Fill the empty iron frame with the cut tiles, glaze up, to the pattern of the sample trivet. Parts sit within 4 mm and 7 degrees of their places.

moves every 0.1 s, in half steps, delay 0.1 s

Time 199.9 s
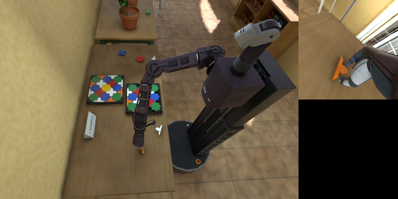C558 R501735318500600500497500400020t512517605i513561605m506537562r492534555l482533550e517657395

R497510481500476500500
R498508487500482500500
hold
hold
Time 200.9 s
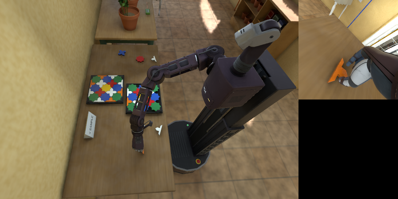C558 R500737316500600500510500400020t512517605i513561605m506537562r492534555l482533550e519663393

hold
hold
R502508499
R503518501t500506500i500495500
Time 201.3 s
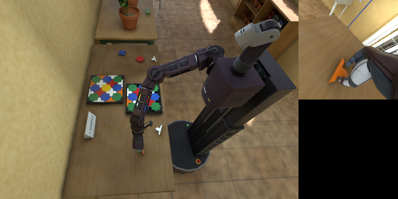C558 R501737316500600500510500400020t512517605i513561605m506537562r492534555l482533550e520664393

R503518501
R502514499t500506500i500495500
Ri500497500
Rt501506498i501493498l500500499
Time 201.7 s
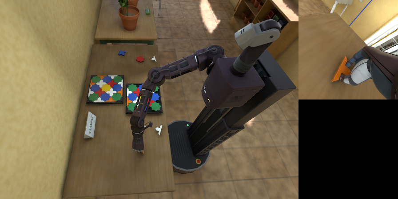C558 R501741316500600500510500400011t512523605i513556605m506537562r492534555l482533550e521666392

Rt501515495i502485495m500500497r500500498l500500498
Rt503523491i504477491
R500498500t503524491r500500497l501500498
R502488499t502522492i502478491m500500497l501501498
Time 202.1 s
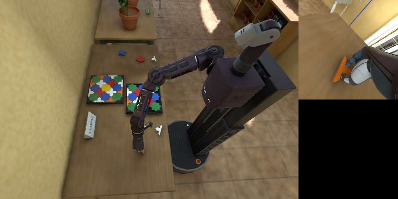C558 R501741316500600500510500400007t512525603i519554605m506537559r492534553l482533548e521666392

R504476502t504522492r500500498
R506468513i497478490m500500497r500500498l500500498
R511464528t508522492m500500497r500500498l500500498
R523468557
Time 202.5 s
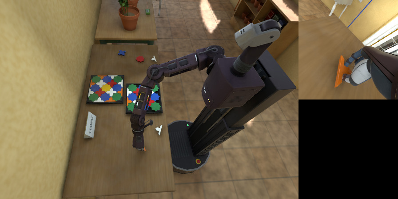C558 R502734319500600500509500400008t511525604i513554605m506537556r492534551l482534546e518660397

R532478582500500500500t507523491i503479492m500500498r500500498l500500498
R538488599t504521492i504481493m500500498r500500498
R542494609500502500500t502520493i503482494m500501498r500501498l500501498
R542498611t500519494i503483494e512470595
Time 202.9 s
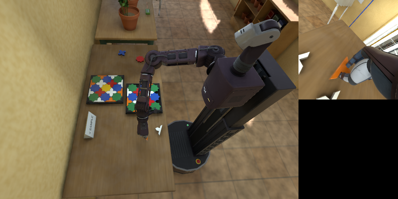C558 R509731340499600499509499400008t516525604i514554605m506537553r492534549l482534544e517652418

R542500611t500519493i502482493e521474594
R543500610t500517494i503483494r500501499e535486604
R543500610502502499500t499515495i502485495e549504609
R544502612e560504607
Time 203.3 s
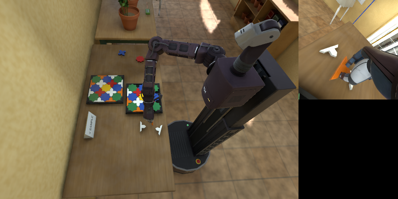C558 R517731365499600499507499400008t515525604i513554605m506538553r492535547l482535543e524649441

R543502610i502484494r499501499e571506602
R542502609502500499500e581502598
R542500611502502499500
R542500611t501517494i503484494
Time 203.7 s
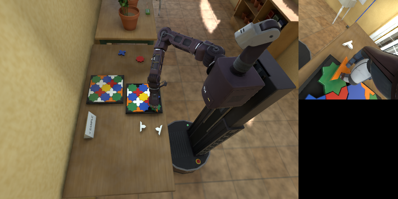C558 R526731389499600499506499400009t514525604i513554605m506538553r491536547l482535543e541649463

R541502610t500519493i503482493
R538504602502500499500i503481493
R533506591502502499500t501521492i504479492
R524508566
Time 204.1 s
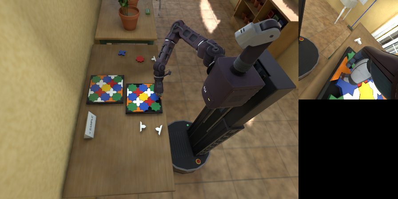C558 R534732412499600499505499400008t514525604i513554605m506538553r491536547l482535543e561646476

R515510538
R499512517t503522491i500478490
R488512503i498477490
R489508498t506521492
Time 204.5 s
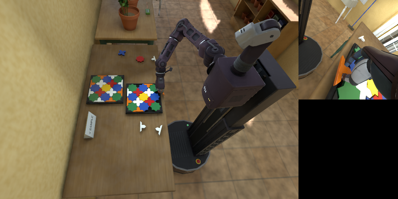C558 R534734418499600500505500400008t512525604i513554605m506538553r491536547l482535543e564647477

Ri504479492
Rt504520492
Rt504522491i499478490
hold
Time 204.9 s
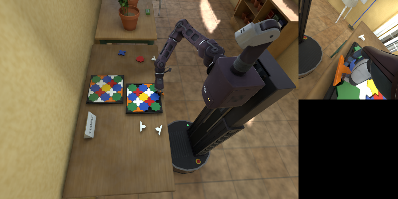C558 R534735418500600500505500400007t512526604i520553605m506538553r491536547l482535543e563647477

Rt507522491i495477489
R499498496t509521492i491477489
Rt511521491
Ri500478490
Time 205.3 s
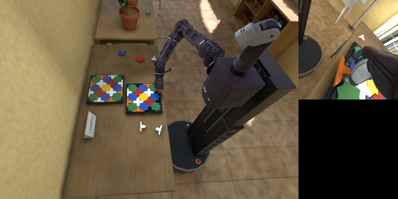C558 R534735417500600500505500400008t515525604i514554605m506538553r491536547l482535543e563647477

Rt505521492i502481492
Rt499518494i503485495
Rt496516495i502486495
Rt496515495i502486495
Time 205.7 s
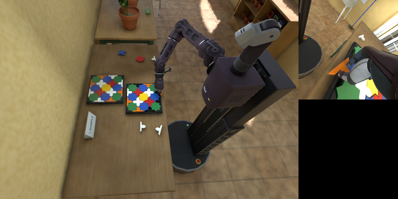C558 R534735417500600500505500400008t520525604i513554605m506538553r491536547l482535543e563647477

Rt496514496i502487496
hold
Rt497513496
hold
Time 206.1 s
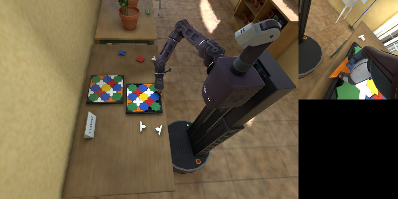C558 R534735417500600500505500400009t516525604i513554605m506538553r491536547l482535543e563647477

hold
hold
hold
Rt499511497i502487496
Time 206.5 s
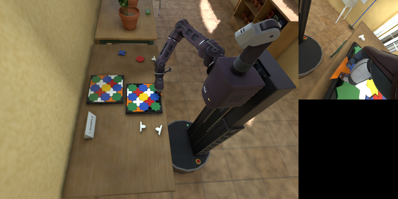C558 R534735417500600500505500400008t515525604i513555605m506538553r491536547l482535543e563647477

Ri502488496
hold
Rt500511497
Ri502489497
